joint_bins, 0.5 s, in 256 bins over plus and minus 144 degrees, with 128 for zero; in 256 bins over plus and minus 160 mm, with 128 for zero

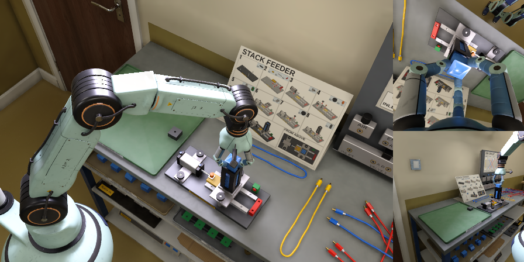R joints 41 24 86 4 66 -130, 404 -341 1114, 0 0 -100, 5 100 0, 38, tips 0 -25 146, 25 13 146, -24 13 146. Torso joints 310. Base. Camera -181 -621 2104, 49 35 -80, 57 -82 -1

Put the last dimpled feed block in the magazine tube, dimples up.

128 129 129 128 126 128 41 128 128 128 128 128 128 128 128 128 128 128 128 128
